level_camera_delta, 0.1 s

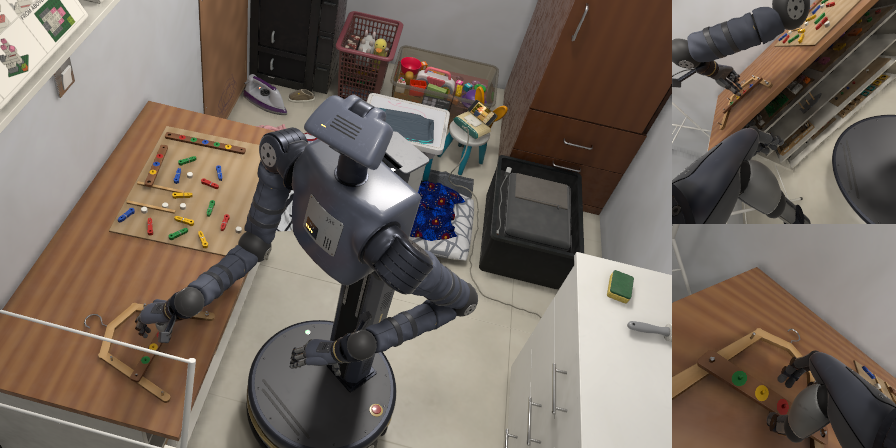R -311 1578 952, 1 100 -1, -95 1 32, 43, tips 15 17 125, 24 76 125, 7 76 125, -10 40 60, -22 40 54. L 128 1587 898, 0 100 0, 94 0 -35, 96, tips 15 12 123, 21 -106 124, 4 -106 125, -13 -107 122, -28 -104 102. Base. Camera 1622, 8 74 66, 99 -11 0

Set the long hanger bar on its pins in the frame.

R501476531500506500501t500500500i500501500m500501500r500500502l501500504 L500500500 B500500500
